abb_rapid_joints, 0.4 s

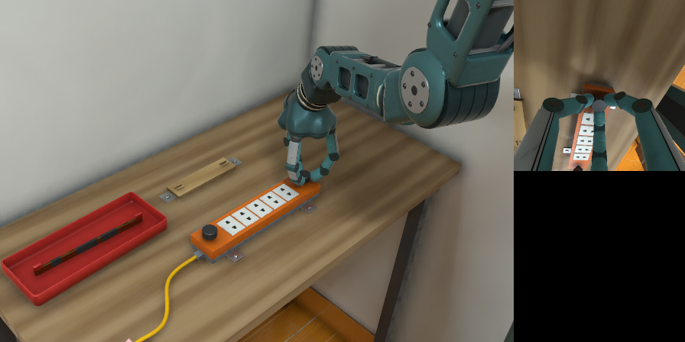R joints 20 4 71 6 -41 170, 406 -113 46, -10 3 -99, -97 23 11, 18, tips 0 -18 152, 15 8 151, -14 8 151. Torso joints 830. Base. Camera -174 577 733, 57 -56 -61, -67 -74 5
MoveAbsJ [20.2,3.7,70.8,6.2,-41.0,169.8], vmax, fine, tool0;
g_MoveTo 17.8;
Set_thumb [0.0,-18.3,151.5];
Set_index [14.6,8.5,151.2];
Set_middle [-14.2,8.2,151.2];
Set_torso [830.3];
Set_base [0.0,0.0,0.0];

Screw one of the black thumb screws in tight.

MoveAbsJ [20.0,3.6,71.4,5.8,-41.2,169.9], vmax, fine, tool0;
g_MoveTo 3.3;
Set_thumb [0.0,-4.7,144.8];
Set_index [1.2,-2.5,142.2];
Set_middle [-1.2,-2.8,142.2];
Set_base [0.1,0.0,0.0];
